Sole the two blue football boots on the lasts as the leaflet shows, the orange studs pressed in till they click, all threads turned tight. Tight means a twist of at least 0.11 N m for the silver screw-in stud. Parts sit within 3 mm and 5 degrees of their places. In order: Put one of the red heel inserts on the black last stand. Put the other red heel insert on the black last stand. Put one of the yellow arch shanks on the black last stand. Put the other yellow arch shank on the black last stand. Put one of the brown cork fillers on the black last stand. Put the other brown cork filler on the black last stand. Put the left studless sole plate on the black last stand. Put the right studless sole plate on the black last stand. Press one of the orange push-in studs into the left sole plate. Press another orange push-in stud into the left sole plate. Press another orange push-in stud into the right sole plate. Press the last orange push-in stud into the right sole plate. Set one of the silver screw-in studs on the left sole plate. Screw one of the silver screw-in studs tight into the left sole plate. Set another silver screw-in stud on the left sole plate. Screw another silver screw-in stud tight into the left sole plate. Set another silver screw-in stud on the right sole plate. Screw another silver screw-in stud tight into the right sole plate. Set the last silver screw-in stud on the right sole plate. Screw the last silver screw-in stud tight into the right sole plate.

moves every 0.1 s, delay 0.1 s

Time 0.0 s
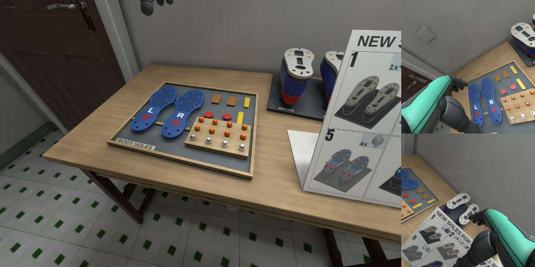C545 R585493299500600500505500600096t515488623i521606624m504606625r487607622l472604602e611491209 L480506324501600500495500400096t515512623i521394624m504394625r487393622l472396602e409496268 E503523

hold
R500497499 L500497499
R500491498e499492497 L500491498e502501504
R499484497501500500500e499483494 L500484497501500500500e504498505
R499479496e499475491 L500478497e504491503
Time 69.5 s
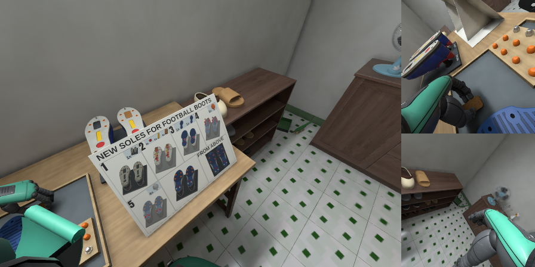C545 R613504299500600500535500594096t515488623i521606624m504606625r487607622l472604602e604489199 L358631296498600500421498439016t515468624i523437625m506437624r490460557l479460552e375544222 E520539

L504469515t501488497i500505499r500498499l500499499
L508469527500501500500
L512472538500502500500
L514474544500502499500t502487496i499506499m500505499r500499499
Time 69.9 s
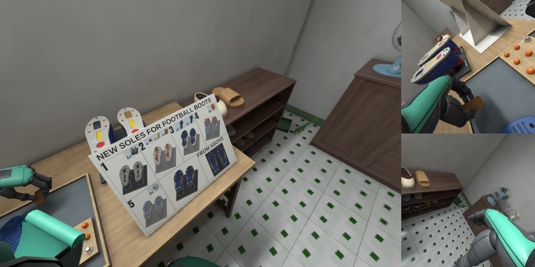C545 R613504299500600500535500594096t515488623i521606624m504606625r487607622l472604602e604489199 L360619305498600500420498440016t515468624i524437625m506437624r490458556l478459551e374540223 E520539

L514474545500502499500
L514474544500502500500
L514474544
L514475545500502500500
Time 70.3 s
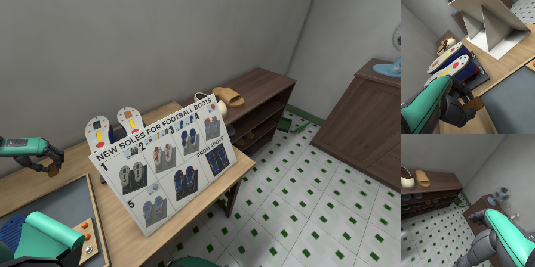C545 R613504299500600500535500594096t515488623i521606624m504606625r487607622l472604602e604489199 L367608324499600500418499443016t515468624i524438625m506437625r490457556l478459551e371538236 E520539

L514478546500502500500
L515483548500502500500
L515487549
L516492550501502500500
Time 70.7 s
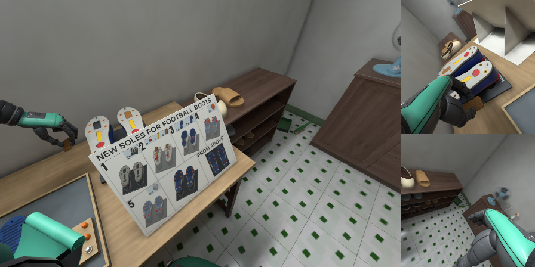C545 R613504299500600500535500594096t515488623i521606624m504606625r487607622l472604602e604489199 L373599344499600499417499445016t515468624i524438625m506437625r490457556l478459551e372537253 E520539

L516496550501502501500
L515499548501502501500
L514501545501502501500t503486496i499506498m500506498
L510505534
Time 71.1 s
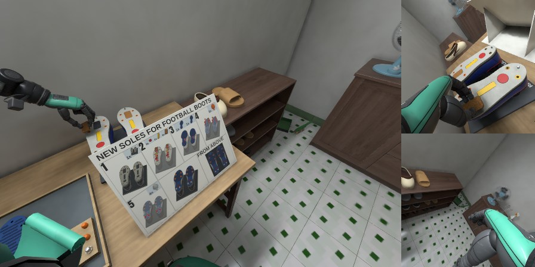C545 R613504299500600500535500594096t515488623i521606624m504606625r487607622l472604602e604489199 L380598365499600499415499447016t515468624i524438625m506437625r490457556l478459551e378537274 E520539

L506509522
L501507510
hold
L499500499
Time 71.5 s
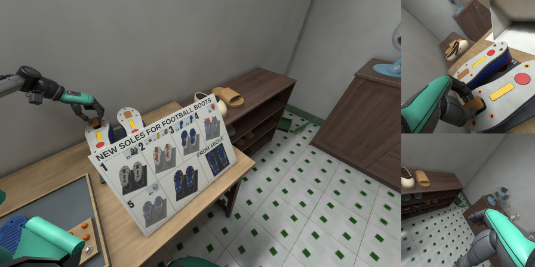C545 R613504299500600500535500594096t515488623i521606624m504606625r487607622l472604602e604489199 L382600373499600500415499448016t515468624i523438625m506438625r490457556l478459551e385538286 E520539

hold
L500500500
L500504500500501500500
L500507500
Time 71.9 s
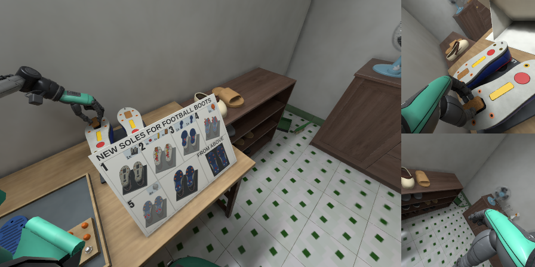C545 R613504299500600500535500594096t515488623i521606624m504606625r487607622l472604602e604489199 L382601374498600500415499448016t515468624i523438625m506438625r490457556l478459551e385538286 E520539

L500507500
L500505500
L500503500
hold
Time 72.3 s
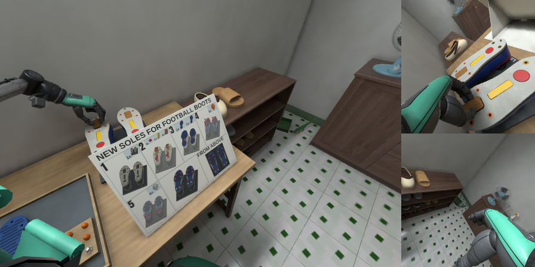C545 R613504299500600500535500594096t515488623i521606624m504606625r487607622l472604602e604489199 L382604374498600500414499449016t515468624i523438625m506438625r490457556l478459551e386539287 E520539

L499500499
L498500498
L498501499
Lt502489497i500504499m500503500
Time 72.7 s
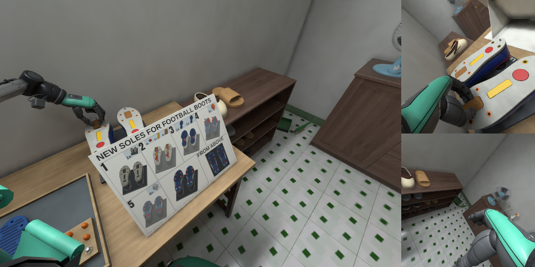C545 R613504299500600500535500594096t515488623i521606624m504606625r487607622l472604602e604489199 L382604373498600500414499449016t516468624i523438625m506438625r490457556l478459551e385539287 E520539

L499501500t500496499i500502500m500501500
Lt500501500i499500500m500500499
Lt500502500i499499500m500499499
Lt500503500i500499499m500499499
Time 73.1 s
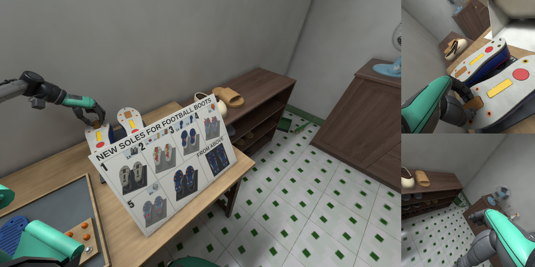C545 R613504299500600500535500594096t515488623i521606624m504606625r487607622l472604602e604489199 L381604373499600500414499449017t516468624i523436626m506437625r490457556l478459551e386540287 E520539

Lt500504500i500498500m500498500
Lt500507500i500494500m500494500r500501501l500501501
L500500499t500508500i500491500m500491501r500501502l501502503
Li500494500m500494501r500502506l501502505
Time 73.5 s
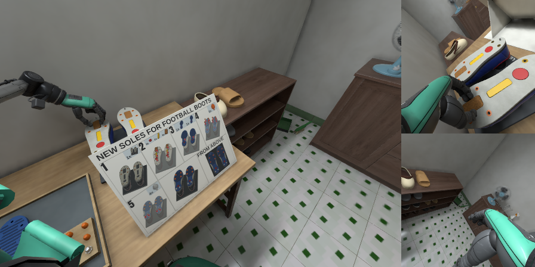C545 R613504299500600500535500594096t515488623i521606624m504606625r487607622l472604602e604489199 L381604373498600500414499449027t516474624i523432625m506432625r490458556l478459552e386540287 E520539

Li501495500r500501504l500501503
L500499500l500500502
L501495501i500499500r500502503l500500502
L501490501i500501500r500502503
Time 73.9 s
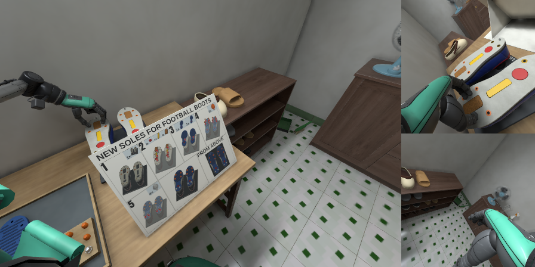C545 R613504299500600500535500594096t515488623i521606624m504606625r487607622l472604602e604489199 L381604373498600500414499449037t515479624i524426625m507428625r490459561l478461555e385540287 E520539

L501488500r500501503
L500489500r500500502l500500502
L500493500
L500497500r500499501
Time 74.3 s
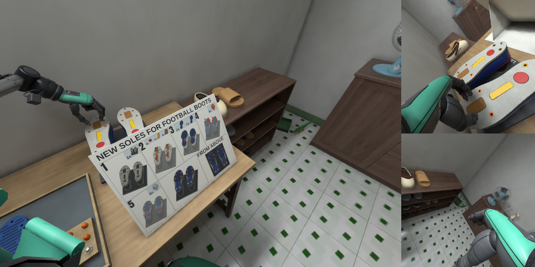C545 R613504299500600500535500594096t515488623i521606624m504606625r487607622l472604602e604489199 L381600373498600500414499448036t515479624i524427625m507428625r490461564l478461558e385539286 E520539

Lr500499501l501500501
hold
L500498499t500503500i500497500m500497500
L497493492t500509500i500492500m500491500
L494487483t500514500i500487500m500486500
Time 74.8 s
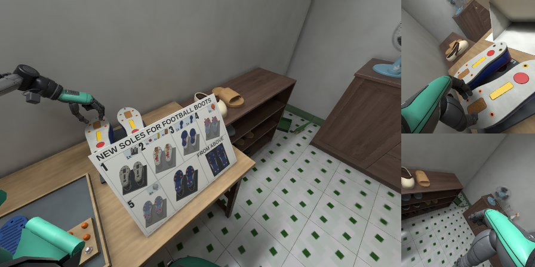C545 R613504299500600500535500594096t515488623i521606624m504606625r487607622l472604602e604489199 L382599373498600500414499449037t515479624i524427625m507427626r490460565l479461559e385538286 E520539

L488489469500502500500
L485495458500503500500
L482500453t500502500e481501456
L482502452499502499500e484503456
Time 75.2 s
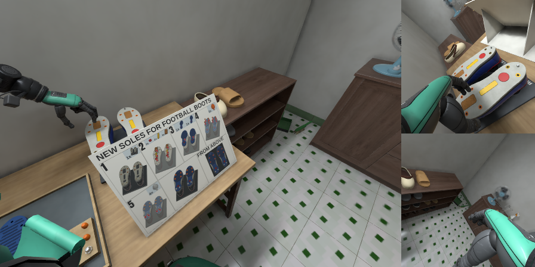C545 R613504299500600500535500594096t515488623i521606624m504606625r487607622l472604602e604489199 L377595361498600500413498450063t515492624i524415625m507414626r490460566l479461559e377537273 E520539

L482504452499503499500e488505459
L483507452500503500500
L483511452499503500500
L482514452499503500500
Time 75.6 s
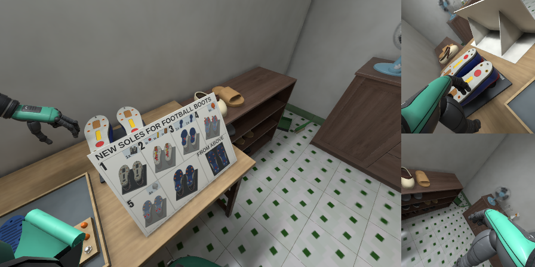C545 R613503299500600500535500594096t515488623i521606624m504606625r487607622l472604602e604488199 L369597340498600501412498453064t515493624i524414625m507413625r490460566l479461559e372537253 E520539

L483516454499503499500
L483517455500502499500
L483517455500502500500
L483517454499503500500
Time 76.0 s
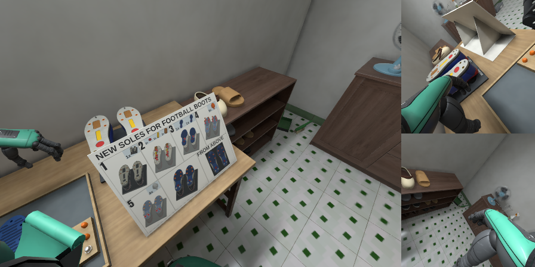C545 R613503299500600500535500594096t515488623i521606624m504606625r487607622l472604602e604488199 L362603321498600501410498457064t515493624i524414625m507413625r490460566l479461559e371538239 E520539

L483517454499503500500
L484517455499502500500
L484516457500502500500
L485514460500502500500
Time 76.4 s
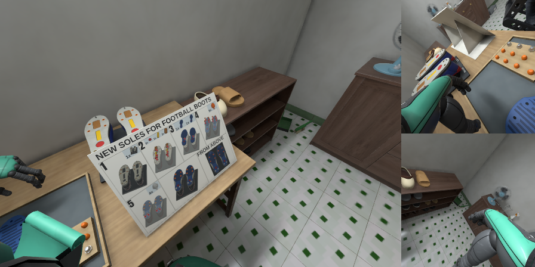C545 R613503299500600500535500594096t515488623i521606624m504606625r487607622l472604602e604488199 L355611301497600500408498460064t515493624i524414625m507413625r490460566l479461559e373538227 E520539

L488511468499502500500
L492508479
L496504489
hold
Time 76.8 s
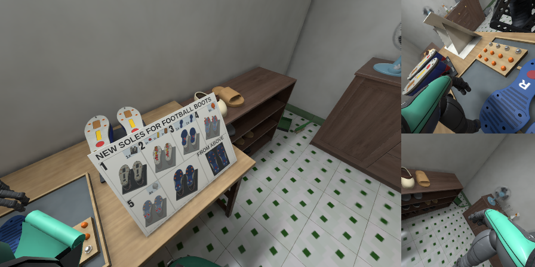C545 R613503299500600500535500594096t515488623i521606624m504606625r487607622l472604602e604488199 L349616287497600500407498462064t515493624i524414625m507413625r490460566l479461559e375539221 E520539

L500500500
hold
hold
B500499510
B499498527
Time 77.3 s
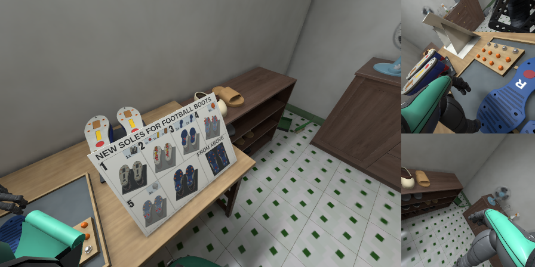C545 R613503299500600500535500594096t515488623i521606624m504606625r487607622l472604602e604488199 L349617286497600500407498462064t515493624i524414625m507413625r490460566l479461559e375539220 E520539

B498497544
B498497555
B498496559
B498496557
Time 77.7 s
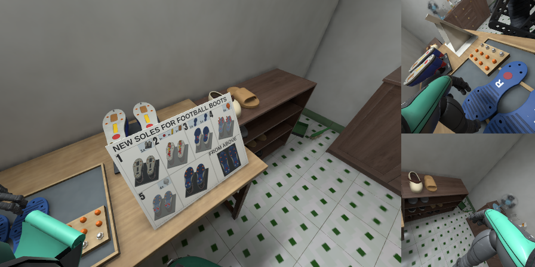C545 R613503299500600500535500594096t515488623i521606624m504606625r487607622l472604602e604488199 L349617286497600500407497462064t515493624i524414625m507413625r490460566l479461559e375539221 E520539

B498497548
B498498532
B499499514
hold
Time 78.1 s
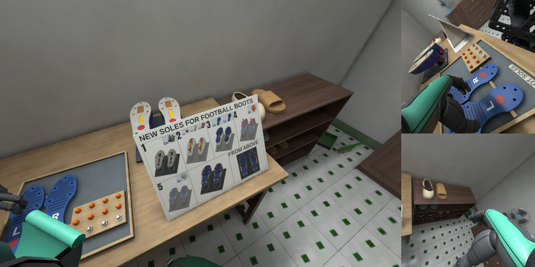C545 R613503299500600500535500594096t515488623i521606624m504606625r487607622l472604602e604488199 L349617286497600500407498462064t515493624i524414625m507413625r490460566l479461559e375539220 E520539

hold
hold
hold
hold
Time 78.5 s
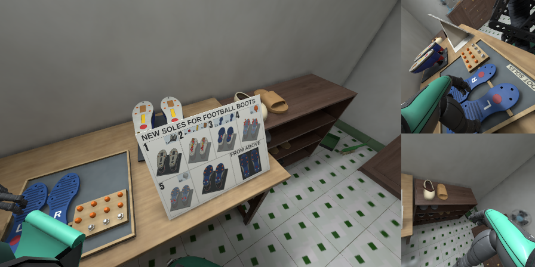C545 R613503299500600500535500594096t515488623i521606624m504606625r487607622l472604602e604488199 L349617286497600500407498462064t515493624i524414625m507413625r490460566l479461559e375539220 E520539

L500511501500500499500
L500522502
L500524502501501499500
L500520502501501499500
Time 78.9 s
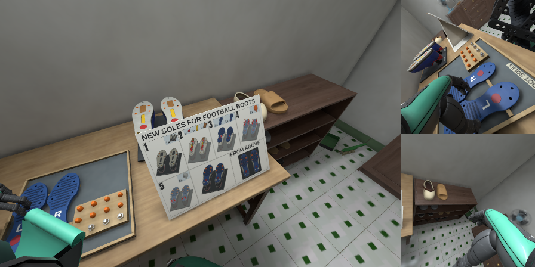C545 R613503299500600500535500594096t515488623i521606624m504606625r487607622l472604602e604488199 L349621287499600500407499462064t515493624i524414625m507413625r490460566l479461559e374541223 E520539

L500512501
hold
hold
hold
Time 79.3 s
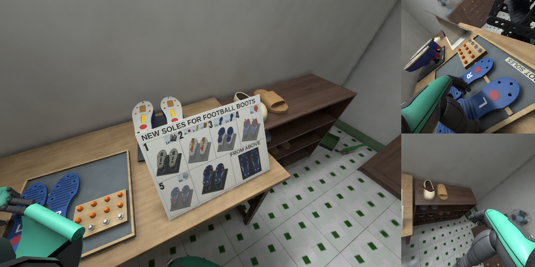C545 R613503299500600500535500594096t515488623i521606624m504606625r487607622l472604602e604488199 L349627287500600500407500463064t515493624i524414625m507413625r490460566l479461559e374544225 E520539

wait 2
L500500499
hold
L500500499
hold
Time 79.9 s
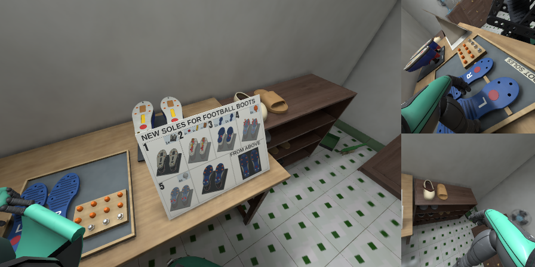C545 R613503299500600500535500594096t515488623i521606624m504606625r487607622l472604602e604488199 L349627287499600501407500463064t515493624i524414625m507413625r490460566l479461559e374544224 E520539

hold
L500508500
L500515500500500499500
L499515501
L499510501
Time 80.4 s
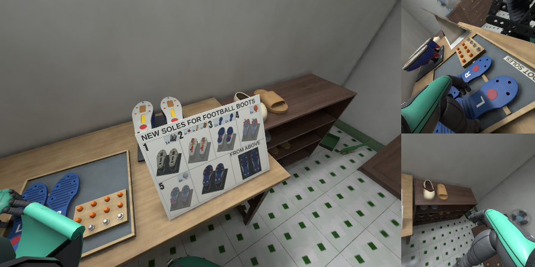C545 R613503299500600500535500594096t515488623i521606624m504606625r487607622l472604602e604488199 L349630287500600500407500463064t515493624i524414625m507413625r490460566l479461559e374546226 E520539

L500505500
hold
hold
L500499500t500496500i500503500m500503500
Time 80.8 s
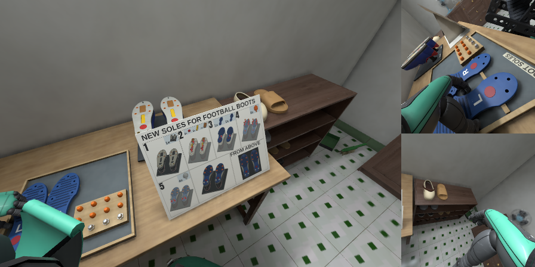C545 R613503299500600500535500594096t515488623i521606624m504606625r487607622l472604602e604488199 L349633287500600500407501463064t515493624i524414625m507413625r490460566l479461559e374547227 E520539

Lt500494500i500505500m500505500
Li500505500m500505500
Lt500495500i500505500m500502500
Lt499500500i500505500m500499500
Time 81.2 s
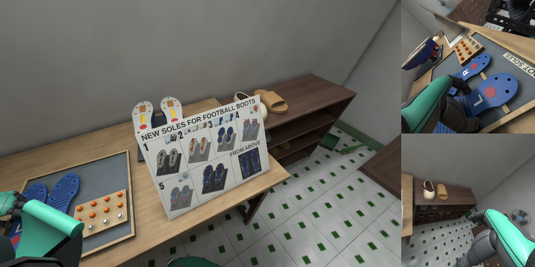C545 R613503299500600500535500594096t515488623i521606624m504606625r487607622l472604602e604488199 L349633287500600500407500463056t515488624i524418625m507417626r490460566l479461559e374547227 E520539

Lt500501500i500505500
Lt500496500i500502500m500503499
Lt501486499i499504500m500507499r500500498l500500498
Lt502478497i499508499m499511498r500500497
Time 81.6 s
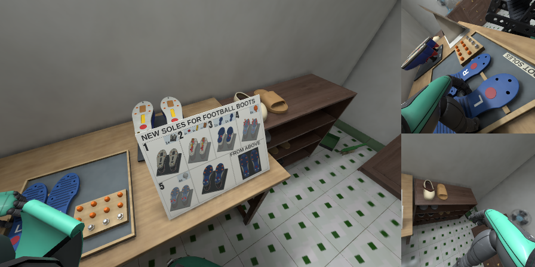C545 R613503299500600500535500594096t515488623i521606624m504606625r487607622l472604602e604488199 L349633287500600500407500463055t515489624i524422626m507417625r490460566l479461559e374547227 E520539

Lt502477496i499510498l501500497
L500499500t501477496i499512498m499512498r500500497
L500496500r500500497l501500498
L500492500t501478496l500500498
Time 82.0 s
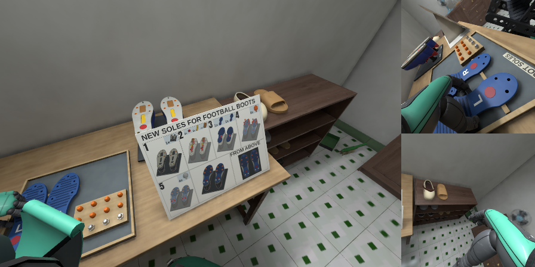C545 R613503299500600500535500594096t515488623i521606624m504606625r487607622l472604602e604488199 L349633287500600500407500463051t515486624i524421625m506418625r491460562l479461556e374547227 E520539

L500487500r500500497l500500498
L501481501
L504471504r499499497l500499498
L509465511
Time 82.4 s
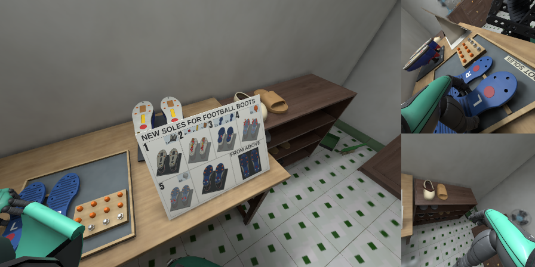C545 R613503299500600500535500594096t515488623i521606624m504606625r487607622l472604602e604488199 L349628287500600500407500463051t515486624i524422625m506418625r491460559l479461554e374545225 E520539

L518470524501501500500
L526479536r500499499l500499498
L530484542501501500500
L531485542
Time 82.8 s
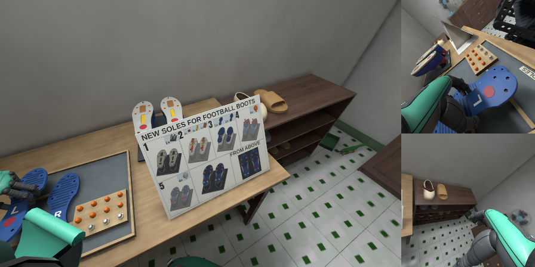C545 R613503299500600500535500594096t515488623i521606624m504606625r487607622l472604602e604488199 L356616297500600501407500464051t515486624i524422625m506418625r490459557l479459552e373540225 E520539

L532485541r500499499l500499499
L533484540502501500500
L534484540
L534484539
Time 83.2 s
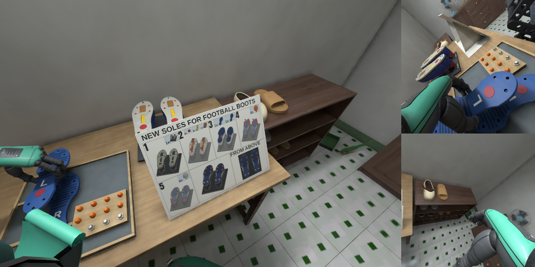C545 R613503299500600500535500594096t515488623i521606624m504606625r487607622l472604602e604488199 L370609314500600502406500465051t515486624i524422625m506418625r490458556l478458551e372539233 E520539

L535485538501501500500
L535484537502501500500
L536484536502501500500
L537484536
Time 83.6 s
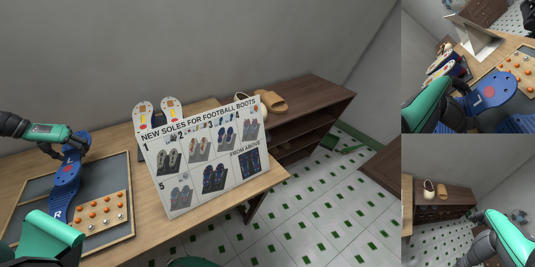C545 R613503299500600500535500594096t515488623i521606624m504606625r487607622l472604602e604488199 L385603331500600504406501466051t515486624i524422625m506418625r490458556l478458551e371538244 E520539

L537485537501501500500
L538487536502501500500
L539490536502501500500
L540493535
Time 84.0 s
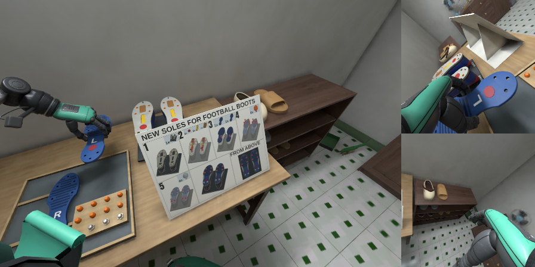C545 R613503299500600500535500594096t515488623i521606624m504606625r487607622l472604602e604488199 L401597347500600505405501468051t515486624i524422625m506418625r490458556l478458551e373537258 E520539

L541495534501501500500
L542496533502501500500
L543498532
L543499531502501500500
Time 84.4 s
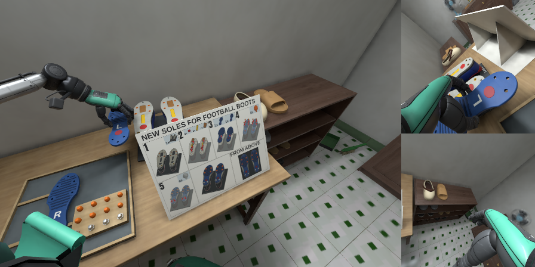C545 R613503299500600500535500594096t515488623i521606624m504606625r487607622l472604602e604488199 L419594362500600506405502469051t515486624i524422625m506418625r490458556l478458551e378537274 E520539

L544499530
L545499529e524497533
L545499528502501501500
L545498528
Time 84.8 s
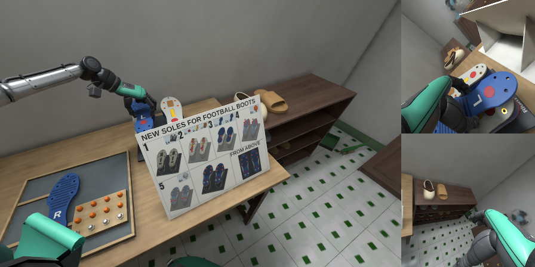C545 R613503299500600500535500594096t515488623i521606624m504606625r487607622l472604602e604488199 L438595375500600507405502470051t515486624i524422625m506418625r490458556l478458551e387537289 E520539

L544502527502501500500
L540506524
L530510517
L518511510
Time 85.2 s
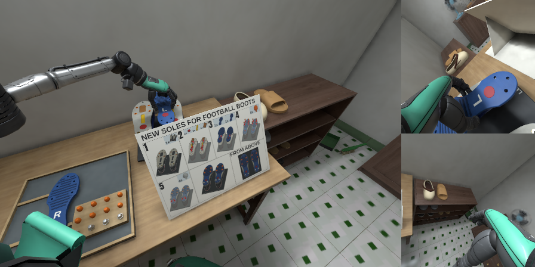C545 R613503299500600500535500594096t515488623i521606624m504606625r487607622l472604602e604488199 L456595387500600508404502472051t515486624i524422625m506418625r490458556l478458551e401537302 E520539

L507508504
L502502501
hold
L499499500501500500500
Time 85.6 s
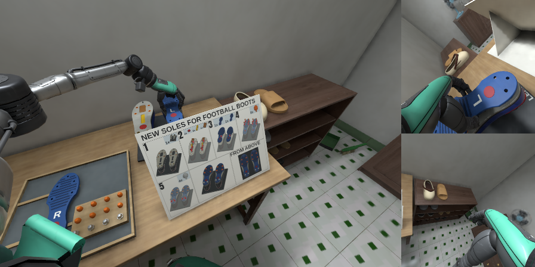C545 R613503299500600500535500594096t515488623i521606624m504606625r487607622l472604602e604488199 L462599389500600509404502472051t515486624i524422625m506418625r490458556l478458551e406539305 E520539

L499500500
L500503499502501501500
L501505499503501501500
L500505499502500501500
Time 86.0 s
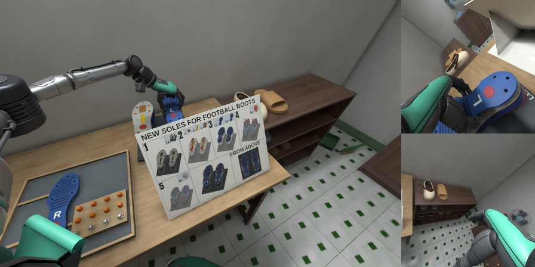C545 R613503299500600500535500594096t515488623i521606624m504606625r487607622l472604602e604488199 L462599390499599510404502472051t515486624i524422625m506418625r490458556l478458551e405539305 E520539

L500504500
L499504500
L499503500501500500500
L500501500
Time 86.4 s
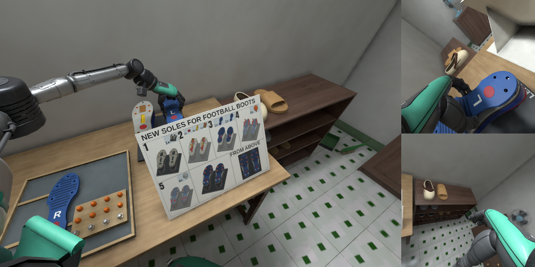C545 R613503299500600500535500594096t515488623i521606624m504606625r487607622l472604602e604488199 L461602390498599512404502472051t515486624i524422625m506418625r490458556l478458551e405540305 E520539

L502499500
L502499500
L501499499
L499499499
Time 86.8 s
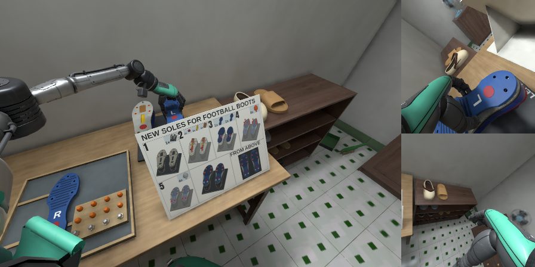C545 R613503299500600500535500594096t515488623i521606624m504606625r487607622l472604602e604488199 L462602390498599513404502472051t515486624i524422625m506418626r490458556l478458551e405540305 E520539

L498499499
L498500500498500500500e503497502
L499501500496500499500
hold
